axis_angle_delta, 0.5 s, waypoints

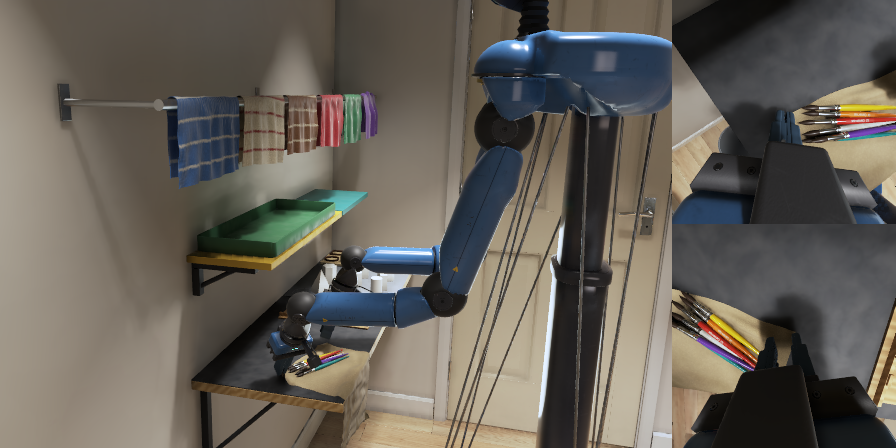R 511 -74 807, 32 9 -94, 29 -96 0, 23. L 570 139 790, 36 -35 -86, -69 -72 0, 2. Base. Camera 106 1441 1468, 24 -95 -22, -97 -25 2

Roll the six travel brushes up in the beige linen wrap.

right position: 1.0 0.0 -0.6; rotation: 0.23 -0.45 0.86 17.1; gripper: 2.8
left gripper: 0.1
